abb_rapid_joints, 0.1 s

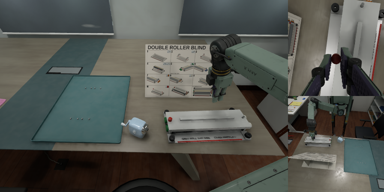R joints 79 109 -90 97 -87 89 97, 693 -311 904, 5 -25 -97, -98 -20 0, 16. Torso joints 614. Base. Head 2 45. Camera 238 3 1346, 71 2 -70, 3 -100 0
MoveAbsJ [78.9,108.7,-90.4,97.4,-86.5,88.9,97.0], vmax, fine, tool0;
g_MoveTo 16.0;
Set_torso [613.8];
Set_base [0.0,0.0,0.0];
Set_head [1.8,44.7];

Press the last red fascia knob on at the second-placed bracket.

MoveAbsJ [82.7,107.7,-91.9,94.4,-88.0,87.6,93.4], vmax, fine, tool0;
g_MoveTo 0.0;
Set_base [0.2,-0.1,0.0];
Set_head [1.9,44.8];
